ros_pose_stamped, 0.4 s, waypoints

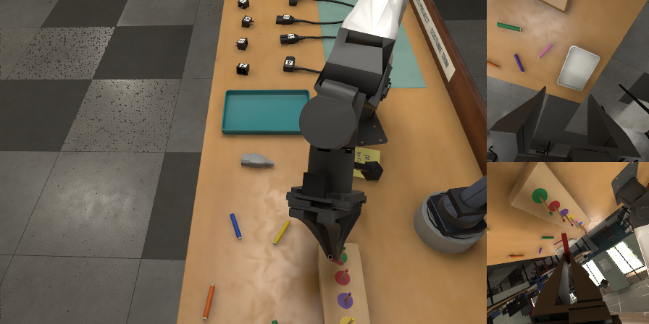R 232 60 117, 20 76 -62, -78 51 37, 8. L 396 297 129, 5 2 -100, -1 100 2, 75. Camera 356 232 593, -2 -59 -81, -99 11 -5
right_pose: {position: {x: 0.2323, y: 0.0605, z: 0.1174}, orientation: {x: -0.362, y: 0.825, z: 0.341, w: 0.270}}
right_gripper: {position: 0.0085}
left_pose: {position: {x: 0.3965, y: 0.2974, z: 0.1287}, orientation: {x: -0.006, y: 1.000, z: 0.008, w: 0.024}}
left_gripper: {position: 0.0750}

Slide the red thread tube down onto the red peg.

right_pose: {position: {x: 0.2091, y: 0.0628, z: 0.1269}, orientation: {x: -0.490, y: 0.700, z: 0.345, w: 0.389}}
right_gripper: {position: 0.0061}
left_pose: {position: {x: 0.3965, y: 0.2973, z: 0.1287}, orientation: {x: -0.006, y: 1.000, z: 0.008, w: 0.024}}
